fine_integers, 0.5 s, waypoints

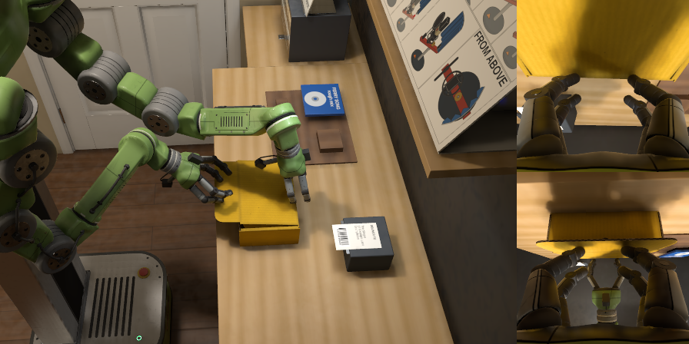R 462 -29 121, 77 0 -64, 0 100 0, 51, tips 18 -33 147, 18 34 146, -18 33 147, -18 -33 147. L 662 -22 94, 23 0 -97, 0 100 0, 68, tips 18 43 147, 18 -41 146, -18 -43 147, -18 43 147. Base. Camera 484 -934 1249, 5 64 -77, 100 -7 1
46210,-2855,12052,-13,22664,-28,5113,1831,-3309,14654,1842,3404,14631,-1842,3267,14677,-1842,-3283,14675,66231,-2240,9376,21,29125,-52,6841,1820,4327,14675,1842,-4114,14596,-1842,-4291,14662,-1842,4255,14652,0,0,0

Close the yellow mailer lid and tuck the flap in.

46557,-2808,11867,-20,22681,-39,5040,1834,-3294,14651,1842,3320,14691,-1842,3276,14671,-1842,-3293,14669,66133,-2226,8545,31,29157,-16,7254,1920,4246,14669,1842,-4598,14696,-1842,-4324,14664,-1842,4334,14641,5,0,1
